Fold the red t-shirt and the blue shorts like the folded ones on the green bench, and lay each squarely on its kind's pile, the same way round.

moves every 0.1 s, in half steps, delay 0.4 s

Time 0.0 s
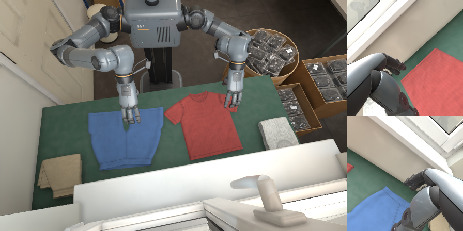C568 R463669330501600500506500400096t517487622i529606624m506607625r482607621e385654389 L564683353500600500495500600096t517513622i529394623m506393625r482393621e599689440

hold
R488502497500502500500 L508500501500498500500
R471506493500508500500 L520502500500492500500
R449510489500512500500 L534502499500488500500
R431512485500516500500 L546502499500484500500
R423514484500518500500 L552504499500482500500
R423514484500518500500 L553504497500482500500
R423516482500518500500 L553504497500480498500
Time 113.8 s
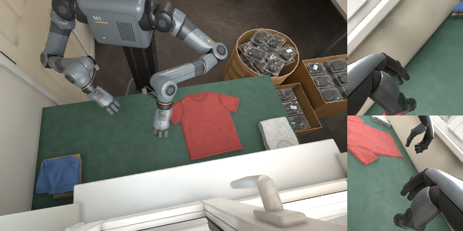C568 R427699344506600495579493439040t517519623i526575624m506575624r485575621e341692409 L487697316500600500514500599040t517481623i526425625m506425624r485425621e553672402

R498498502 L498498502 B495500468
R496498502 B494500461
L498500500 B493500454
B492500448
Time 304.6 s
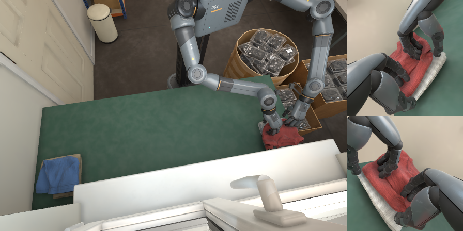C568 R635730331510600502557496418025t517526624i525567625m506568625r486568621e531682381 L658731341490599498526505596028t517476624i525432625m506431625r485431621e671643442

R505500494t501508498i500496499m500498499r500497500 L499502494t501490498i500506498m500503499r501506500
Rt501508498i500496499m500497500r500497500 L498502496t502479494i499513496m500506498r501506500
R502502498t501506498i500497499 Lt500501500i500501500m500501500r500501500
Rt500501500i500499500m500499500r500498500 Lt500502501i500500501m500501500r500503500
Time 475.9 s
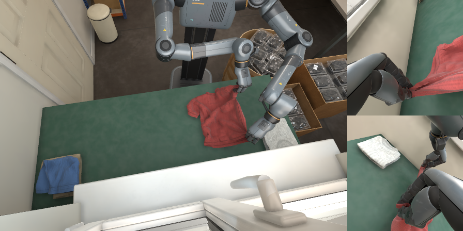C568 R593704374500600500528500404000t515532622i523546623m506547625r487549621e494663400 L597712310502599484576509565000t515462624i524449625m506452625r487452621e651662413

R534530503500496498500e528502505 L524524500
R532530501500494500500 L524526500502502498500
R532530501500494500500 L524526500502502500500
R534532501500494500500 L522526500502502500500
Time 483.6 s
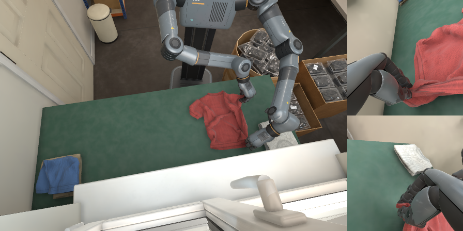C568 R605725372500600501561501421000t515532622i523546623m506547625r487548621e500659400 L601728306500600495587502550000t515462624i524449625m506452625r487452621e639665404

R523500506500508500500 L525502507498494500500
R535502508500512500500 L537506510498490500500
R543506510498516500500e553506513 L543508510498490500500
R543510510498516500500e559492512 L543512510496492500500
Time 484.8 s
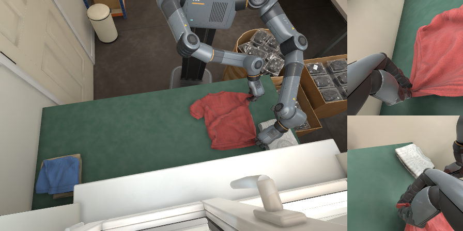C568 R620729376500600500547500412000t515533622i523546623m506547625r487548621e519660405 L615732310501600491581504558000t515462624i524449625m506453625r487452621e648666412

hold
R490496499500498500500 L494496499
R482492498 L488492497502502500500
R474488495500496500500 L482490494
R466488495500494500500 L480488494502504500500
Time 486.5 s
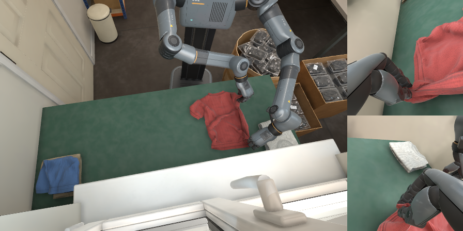C568 R600724372500600500559500419000t515533622i523546623m506547625r487548621e495654398 L603728307501600495586502552000t515462624i524449625m506453625r487452621e641666405

R465508492500490502500 L478508496502502500500
R464508494500492500500 L480508496502504500500
R462508494500492500500 L482508496
R462510494502492500500 L482510496500502500500
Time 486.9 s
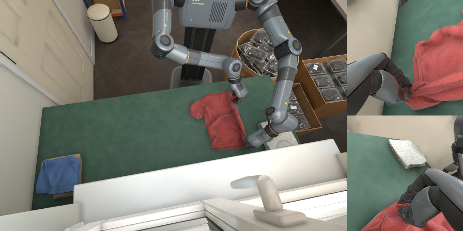C568 R592724370500600500564500423000t515533622i523546623m506547625r487548621e487652397 L598729306500600495587502549000t515462624i524449625m506452625r487452621e637666403

R466514495502492500500 L484510496500502500500
R468514495500492500500 L488508497500502498500
R476512498500494500500 L492506499500502498500
R482508498500496500500 L496504500500502500500
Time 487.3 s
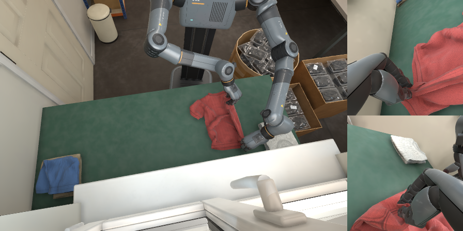C568 R584726369500600499569500428000t515533622i523546623m506547625r487548621e479652398 L594731305500600496588502548000t515462624i524449625m506452625r487452621e633667401

R492504499 L498502500
R498502500 L498500500
hold
hold
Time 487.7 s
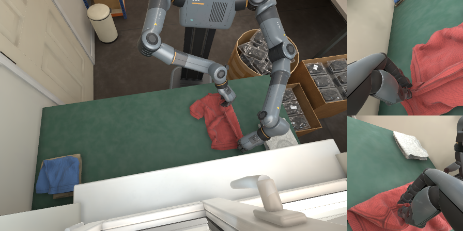C568 R578728368500600500573500431000t515533622i523546623m506547625r487548621e474652399 L592732305501600497589501546000t515462624i524449625m506452625r487452621e631667400

R492500499500496500500e494488499 L500502500
R484500498500492500500 L500502500502502500500
R478502498500488500500 L498504500
R474504495502486500500 L498504500502502500500
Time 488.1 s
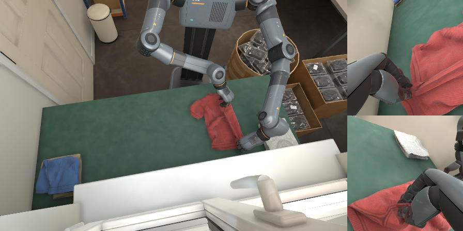C568 R577729367500600500573500432000t515533622i523546623m506547625r487548621e474652400 L591733305500600497589501546000t515462624i524449625m506452625r487452621e631667400

R474506495502486500500 L498506502502504500500
R474506495500486500500 L498504500
R474508497500484500500 L498506500
R474510497502484500500 L500504500502500500500
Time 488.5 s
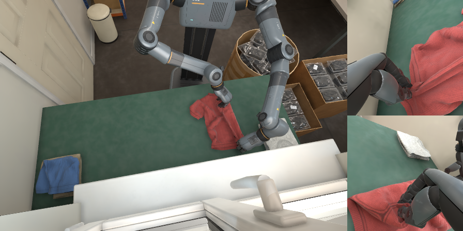C568 R573730367500600500579500438000t515533622i523546623m506547625r487548621e471649400 L591734305500600498589501545000t515462624i524449625m506452625r487452621e629667399

R476512496502484500500 L500506500
R478512496500486500500 L500504500
R482512498500490500500 L500504500502500500500
R486508499500494500500 L500502502
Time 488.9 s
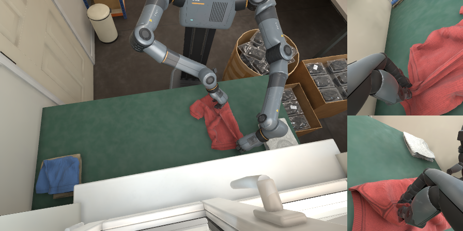C568 R567731366500600500585500448000t515533622i523546623m506547625r487548621e467646401 L591735305500600499590500544000t515462624i524449625m506452625r487452621e627667398

R492504497500496500500
hold
hold
hold
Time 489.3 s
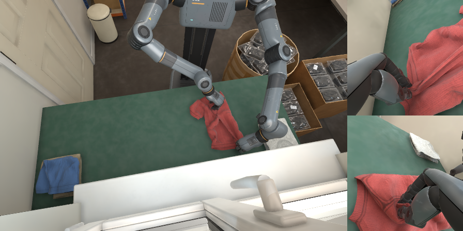C568 R563734365500600500589500455000t515533622i523546623m506547625r487548621e466644401 L591736305500600500590500544000t515462624i524449625m506452625r487452621e626667398

R500500502
Rt505530487m500490494 Lt507461480m500511493
Rt504521493i499492496m500498497r499507501 Lt505473487i499513494m500502496r499494501
R498500502t502501500i501513502m500510499r499514501 L498500498t503498497i501493500m500487499r499487501
R496500504t502487501i502527501m500523501r498522501 L496500498t502517500i502481500m500475502r498478500
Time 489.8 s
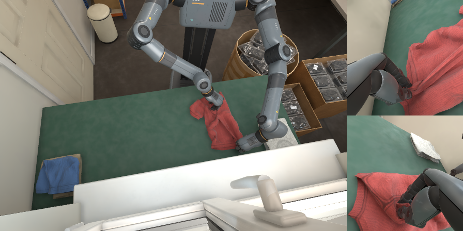C568 R563734365500600500590500456000t515533622i523546623m506547625r487548621e466643401 L591736305500600500590500544000t515462624i524449625m506452625r487452621e626667398

R494500503t502483502i502524501m500524500r498518500 L494500497t502521500i502481500m500481500r498483500
R492498503t501484501i502520499m500519499r499510499 L492498497t500520501i502483499m500486500r499492499
R492498503t500493501i501508500m500508500r499508499 L492498497t500508500i501493499r499494499
R493498505t500499500i500503500m500502500r500505500 L492498497t500501500
R493496505 L490498497t500499500
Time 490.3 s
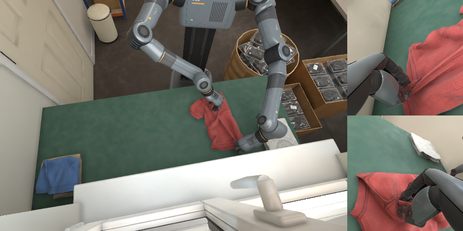C568 R563734365500600500590500456018t517528623i525563625m506563625r486565622e465643401 L590736305500600500590500544015t517468623i525438625m506435626r486436622e625667397

R492494503i500499500r500501500 L490496495
R492492503 L492492495m500501500
R492492503 L492490497
R494488503 L494488497
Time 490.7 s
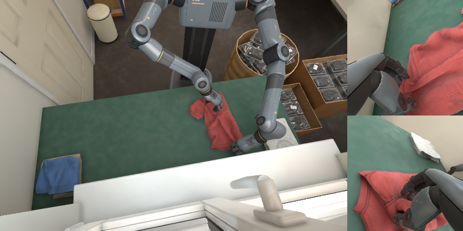C568 R561734366500600500590500456041t517518624i526576625m506576625r485575621e463643402 L588735304500600500590500544037t517480623i526427624m506426625r485427621e623667396

R494482503 L494482497
R494474503e494472501 L494474497
R496466504e498462502 L496464498
R494458501 L494458499e516480500
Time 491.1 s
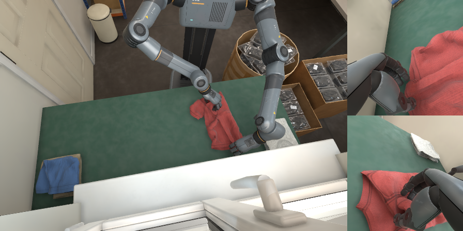C568 R559732367500600500590500456040t517519623i526575625m506576625r485575621e462641402 L587734303500600500590500544036t517480623i526427624m506427625r485427621e622666396

R484456500500494500500 L484456500
R468460499500488500500 L470458503
R444470492502482500500 L457468504
R431478489502478500500 L449478503
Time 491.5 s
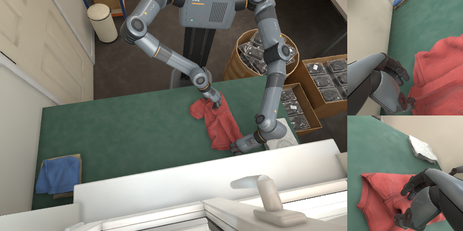C568 R558726367500600500590500456040t517519623i526575625m506576625r485575621e460634403 L586728302500600500590500544036t517480623i526427624m506427625r485427621e625663396

R441486488500484500500e539402514 L458490502
R461492490500490500500e509462511 L474496501
R470498497502490502500e465520511 L482498502
R468500499502490502500e444542515 L480498502
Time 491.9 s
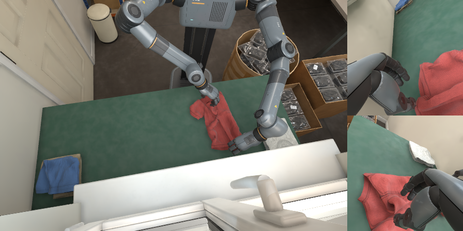C568 R549718367500600500594500466040t517519623i526575625m506576625r485575621e461615406 L578720303500600500590500544036t517480623i526427624m506427625r485427621e625661395

R464500496500490500500e450540515 L478500502
R464498494500490500500 L480498502
R459500492500488500500 L484498500
R458500494500488500500 L486500501
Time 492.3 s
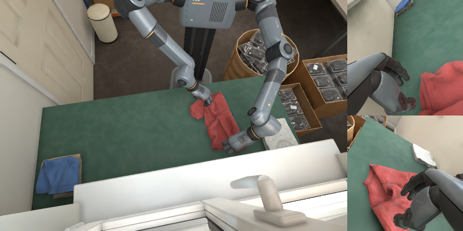C568 R540717365500600500597500475040t517519623i526575625m506576625r485575621e456615409 L572718303500600501590500544036t517480623i526427624m506427625r485427621e623661394

R474500497
L496500502
hold
hold
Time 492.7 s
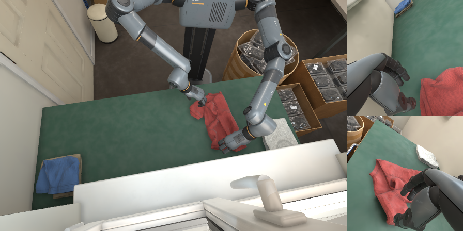C568 R531717363500600500598500483040t517519623i526575625m506576625r485575621e447622413 L568718303500600500590500544036t517480623i526427624m506427625r485427621e621661394

hold
R510500501t500501500i500499500m500499500r500499500
R522500502500498500500t500505500i500495500m500495500r500495500
R534502503
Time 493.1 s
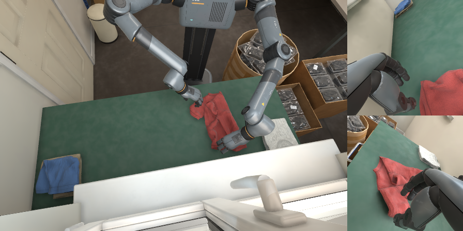C568 R529717363500600500599500484040t517519623i526575625m506576625r485575621e446623414 L567718303500600500590500544036t517480623i526427624m506427625r485427621e621662394

R542502504502498500500i500495500m500495500r500495500
R544504506500496500500t500504500i500495500m500495500r500495500e534494477
R544506506500496500500i500495500m500495500r500495500
R544506506500498500500t500504500i500495500m500495500r500495500
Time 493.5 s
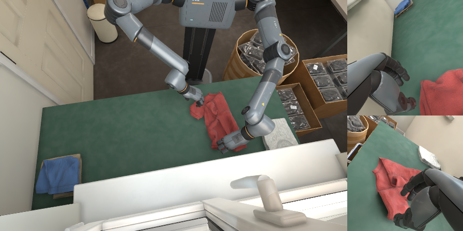C568 R532717363500600500599500485035t517521623i526572625m506573625r485573621e449623411 L567718303500600500590500544036t517480623i526427624m506427625r485427621e621662394

R544506506500498500500t499504500i500495500m500495500r500495500
R542506506500496500500t499504500i500495500m500495500r500495500
R542508506t500504500i499495500m500495500r500495500
R542510506500498500500t500504500i499495500m500495500r500495500
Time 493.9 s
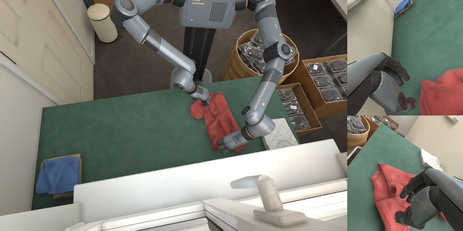C568 R542718365500600501599500487025t517525624i525566625m506567625r486567621e457622407 L567718303500600500590500544036t517480623i526427624m506427625r485427621e621662394

R542510506498498500500t500504500m500496500e544496482
R545512509498498500500t500504500e544494484
R545514511500498500500t500505500r500499500e546500484
R543518510500496500500t501505499i500496499m500498500
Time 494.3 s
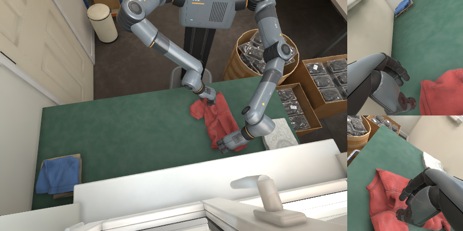C568 R552720366500600501599500489014t517530624i525560625m506561625r486561621e464623403 L567718303500600500590500544036t517480623i526427624m506427625r485427621e621662394

R539522508t500501500i500499500m500499500
R534524505t500501500
R526526505498498500500
R516532504i500501500
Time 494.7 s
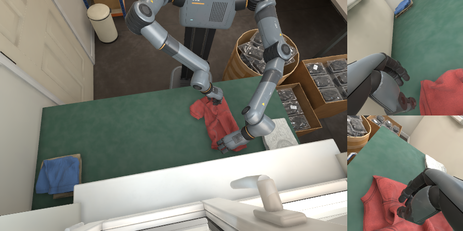C568 R561723368499600501600501491006t517535624i524557625m506557625r486558621e474623400 L567718303500600500590500544036t517480623i526427624m506427625r485427621e621662394

R510536503
R506532503
R502524500
R500512500e504508498
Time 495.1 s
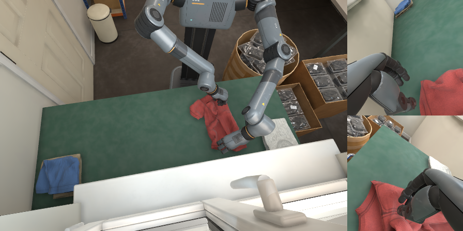C568 R568728370499600500600501493003t517537623i524556625m506556625r486558621e480626398 L567718303500600500590500544036t517480623i526427624m506427625r485427621e621662394

Re504502498
R500500500
hold
hold
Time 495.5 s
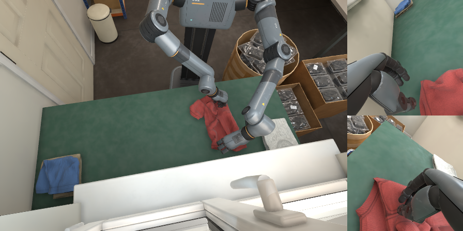C568 R569735370500600500600500493003t517537623i524557625m506556625r486558621e483629397 L567718303500600500590500544036t517480623i526427624m506427625r485427621e621662394

hold
R500502500
R500508500
R500512500
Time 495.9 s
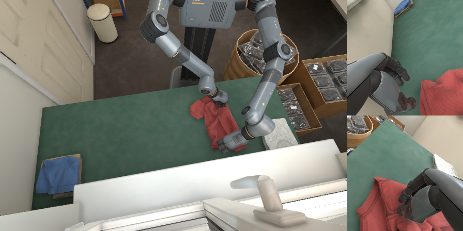C568 R569735370500600500600500493003t517537623i524557625m506556625r486558621e483629397 L567718303500600500590500544036t517480623i526427624m506427625r485427621e621661394

R498510500
R500508500
R500506502
R500502502
Rm500501500
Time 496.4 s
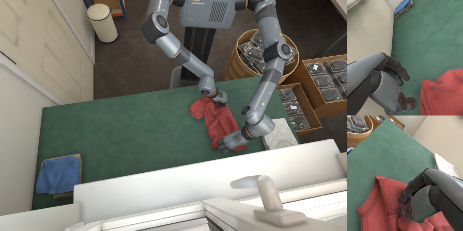C568 R569737370500600500600500493003t517537623i524557625m506556625r486558621e484630397 L567718303500600500590500544036t517480623i526427624m506427625r485427621e621661394

R500500500t500499500
hold
hold
R502500502
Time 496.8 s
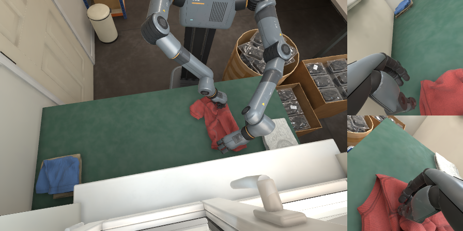C568 R569738370500600500600500493004t517537623i524557625m506557624r486558621e484631396 L567718303500600500590500544036t517480623i526427624m506427625r485427621e621661394

R506500503
R510500503
R512500503
R514502505i500501500
R514502505
R516502506
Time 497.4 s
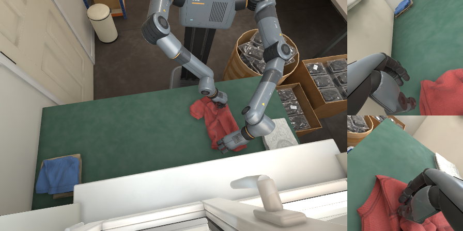C568 R570738370500600500600500493004t517536623i524557625m506557624r486558621e485630396 L567718303500600500590500544036t517480623i526427624m506427625r485427621e621661394

R516500506t500501500
R516500506
R518502506
R516500506
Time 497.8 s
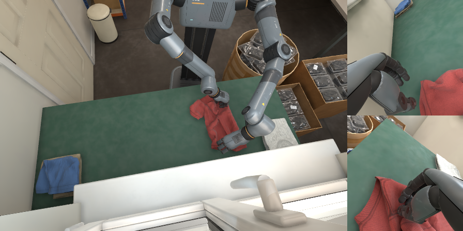C568 R573738371500600500600500493004t517536623i524556624m506557624r486558621e489629396 L567718303500600500590500544036t517480623i526427624m506427625r485427621e621661394

R514500505i500502501m500501501
R512502505t500501500
R510502503
hold
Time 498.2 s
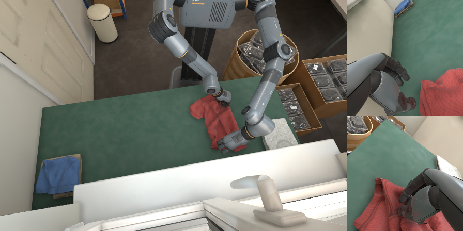C568 R577738373500600500600501493004t517536624i524557624m506557624r486558621e493628396 L567718303500600500590500544036t517480623i526427624m506427625r485427621e621661394

hold
Rt500502500
hold
Ri500502501m500502501
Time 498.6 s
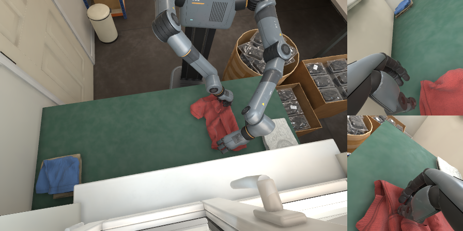C568 R579738373500600500600500493004t517536624i524557625m506556625r486558621e495627396 L567718303500600500590500544036t517480623i526427624m506427625r485427621e621661394

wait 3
Rt501501499i500503500
hold
Rm500502500
hold
Rt500499500
Rm500502501
hold
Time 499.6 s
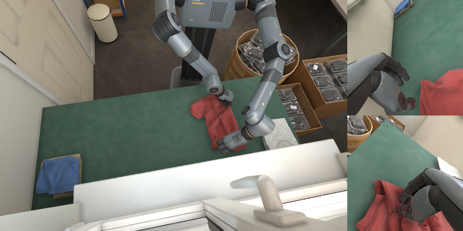C568 R579738373500600500600500493004t517537623i524558624m506557624r486558621e495627396 L567718303500600500590500544036t517480623i526427624m506427625r485427621e621661394

Rt500502500i500500501m500501500r500496500
Rt500506498i500497499m500499499r500495500
Rt501510497i500495498m500497499
Rr500497500
R500500500t501504499
hold
Rt500501500i500499500
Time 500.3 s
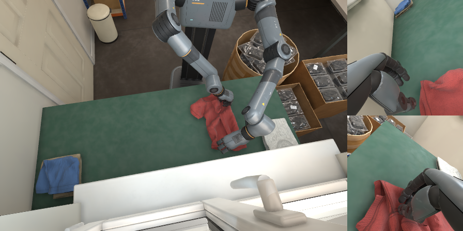C568 R579738373500600500600500493000t517542622i524555624m506556624r487553621e495627396 L567718303500600500590500544036t517480623i526427624m506427625r485427621e621661394

Rt500499500
R500498500t500499500i500499500m500501500 L502500500t500498500i500502500m500503500r500502500
R500488500t500494501i500504501m500506501r499506500 L511496507t500495500i500504500m500505500r500505500
R500476500t500484502i501513501m500514501r499511500 L523494514m500505500
R498468502t500478502i502519501m500514501r498521500 L534494523t500496500i500504500m500506500r500504500
R496464500500500498500t500481501m500514500 L539496532498500500500t500496500i500504500m500506500r500504500
R488468499t500489500i501509500m500509500r499512500 L542498538i500504500m500506500r500504500
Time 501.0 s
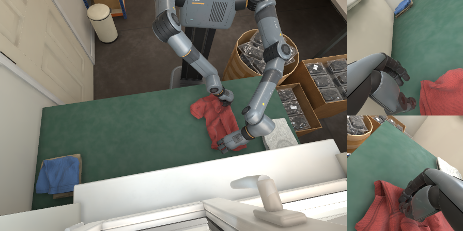C568 R579737373500600500600500493000t517542622i524555624m506555623r487552621e495627396 L568718304500600500590500544034t517479623i526428624m506429625r485428621e622662394

R480472496500498500500 L542500542t500496500i500504500m500506499r500504500e561498532
R473474491 L540500544t500496500i500504500m500506499r500504500
R467478489 L537500548t500496500i500504500m500504500r500504500
R463482488 L531500549t500496500i500504500r500504500
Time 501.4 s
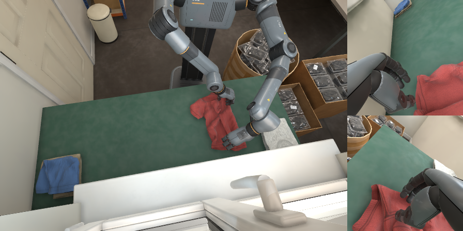C568 R578730373501600500600499493035t517521624i526573625m506572624r485572621e489624397 L575717309500600499590500544023t517474623i525433624m506436625r486433621e634663400

R461486488502498500500 L523500549t500496500i500504500r500504500
R461492488 L513500550t500496500i500504500r500504500
R463498488 L505500551t499500500i500499500m500501500
R463500488 L499500552t500493498i500503499m500503499
